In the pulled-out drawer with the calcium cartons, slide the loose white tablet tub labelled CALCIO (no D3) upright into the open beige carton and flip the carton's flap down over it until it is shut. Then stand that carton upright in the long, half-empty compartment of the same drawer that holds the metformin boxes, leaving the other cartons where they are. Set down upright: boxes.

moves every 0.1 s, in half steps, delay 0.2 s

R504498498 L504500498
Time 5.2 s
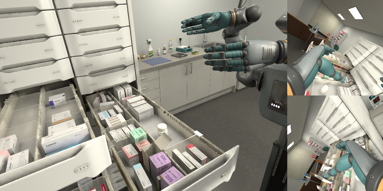C526 R548513424416511447447503585096t515488623i521606624m504606625r487607622l472604602e613535486 L551531373432515572574514566096t515512623i521394624m504394625r487393622l472396602e605576309

hold
R504500498i501500500r500489501l500498501
Ri502500500m501500500r500458494l502476507
Rm502500500r502436467l506446496
Rm502500500r503448447l507438468
Ri501500500r502475456l504461454
Rr501496478l502488462
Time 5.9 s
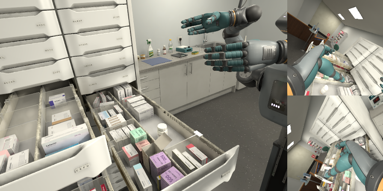C526 R548514424416511447447503585096t515488623i523605624m505606625r488564615l474579609e613535486 L551531373432515572574514566096t515512623i521394624m504394625r487393622l472396602e605576309

hold
Rr500501495l501500494
R501500501
R498504509501502499500r500500498
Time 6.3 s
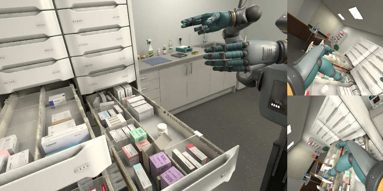C526 R548514424416511447447503585096t515488623i524605624m506606625r490539570l479539561e613535486 L551531373432515572574514566096t515512623i521394624m504394625r487393622l472396602e605576309

R488512522503502494500r500500499
R478520537501504490500
R469532550502504486500 L503498500
R462546554506504481500
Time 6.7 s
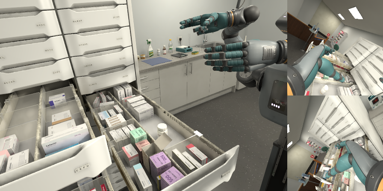C526 R545516427416514448448504585096t515488623i524605624m506606625r490540567l479539560e611539488 L551531373432515572574514566096t515512623i521394624m504394625r487393622l472396602e605576309

R455562553509502478500e467552524
R450578546511498473500
R449590532514494470500
R448602515518488468500
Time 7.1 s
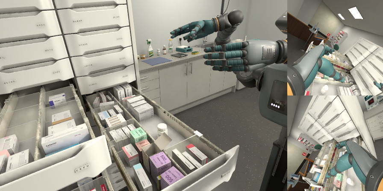C526 R535528439418529450450508586096t515488623i524605624m506606625r490540567l479539560e602551494 L551531373432515572574514566096t515512623i521394624m504394625r487393622l472396602e605575309

R453608495522480466500e436568499
R459610477525474466500e431566489
R468606461528470469500e431560481
R479598446530466473500e432554471
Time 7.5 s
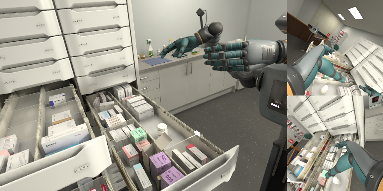C526 R524553441436556447441509581096t515488623i524605624m506606625r490540567l479539560e588566494 L551531373432515572574514566096t515512623i521394624m504394625r487393622l472396602e606576309

R487590437531464477500e435550465
R494578432530464481500
R501562436529464486500
R506550443526468489500e463512469
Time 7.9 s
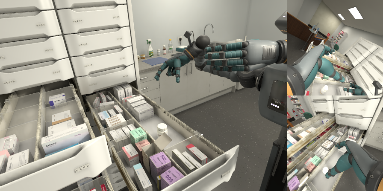C526 R520573430461576449425505566096t515488623i524605624m506606625r490540567l479539560e577575488 L551530373432515572574514566096t515512623i521394624m504394625r487393622l472396602e606575309

R508538453522474493500e475498477
R510524466517480496500e478506480
R507514477508486497500
R505506488
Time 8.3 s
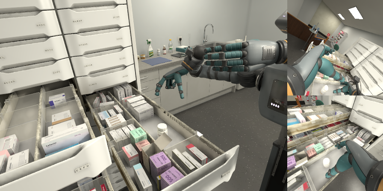C526 R521586417480589460411500545096t515488623i524605624m506606625r490540567l479539560e566581479 L551531373432515572574514566096t515512623i521394624m504394625r487393622l472396602e605575309

hold
R503498500501500501500
hold
Ri500498501
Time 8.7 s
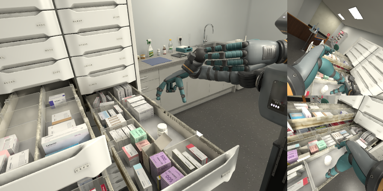C526 R521588415483591461409501541096t515488623i524605624m506606625r490540567l479539560e566581478 L551531373432515572574514566096t515512623i521394624m504394625r487393622l472396602e605575309

R500506497t500501500i500497501m500499500
R496518496t500510503i500492502m500495501r500500498l500500499
R490526496t500502501i500497501m500497500r500500499l500501500
R488530495t500504501i500498500m500496500
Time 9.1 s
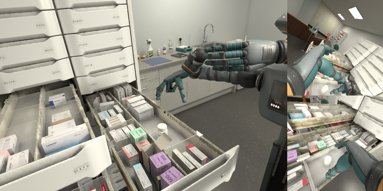C526 R520589415483591462409500541096t515488623i524603625m506606625r490540567l479539560e566581479 L551531373432515572574514566096t515512623i521394624m504394625r487393622l472396602e605575309

R490530493t500503499i500498499m500497499l500500501
R490528493t500504500m500496499
R488528495i500497499m500495500
R488528495t500502500i500496500m500494500
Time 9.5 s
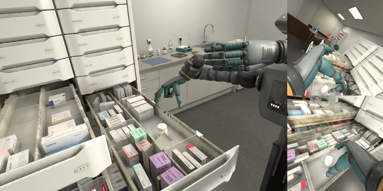C526 R518595414483591462409500541092t515493624i524599626m506601625r490540566l479539559e567583479 L551531373432515572574514566096t515512623i521394624m504394625r487393622l472396602e605575309

R490526493t500506499i500495500m500494500
R491524495t500498499i500497500m500498500
R496518496t500511501i500492500m500492500r500500499l500500498
Rt500502500i500499500m500499500r500500501l501500500
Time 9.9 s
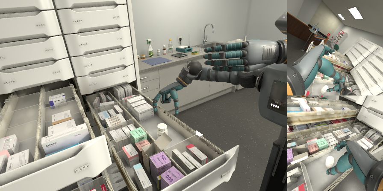C526 R514602412483591462409500541079t515500624i523593625m506594625r490540566l479539560e567585480 L551531373432515572574514566096t515512623i521394624m504394625r487393622l472396602e605575309

Rt500514500i500494500m500494500r500500499l500500499
Rt500498499i500503500m500502500r500500501l500500501
hold
hold
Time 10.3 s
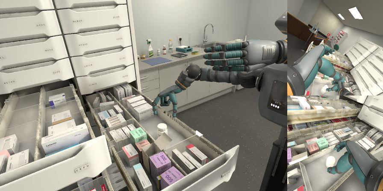C526 R513604412483591462409500541066t515507625i523588625m506589625r490540565l479539559e567585480 L551531373432515572574514566096t515512623i521394624m504394625r487393622l472396602e605575309

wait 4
R504498498
hold
R504498498
hold
R504498498
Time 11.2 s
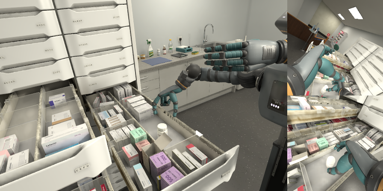C526 R514604412483591462409500541074t515502624i524591625m506592625r490540566l478539560e567585479 L551531373432515572574514566096t515512623i521394624m504394625r487393622l472396602e605575309

Rt500501500i500499500m500499500
R500510500m500498500
R493526499m500499500
R489540501t500502500i500499500
R487548499t500507500i500497500m500498500r500500499l501500499
R490548499t500503500m500497500r500501500l501500500
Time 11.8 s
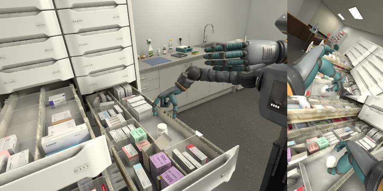C526 R512608412483591462409500541073t515503624i523591625m506590625r490540566l478539560e568586480 L551531373432515572574514566096t515512623i521394624m504394625r487393622l472396602e605575309

R496542499t500505500i500495500m500495500
R500534500t500504500i500495500m500495500
R503530500i500495500m500495500
R504520498t500504500i500498500m500498500
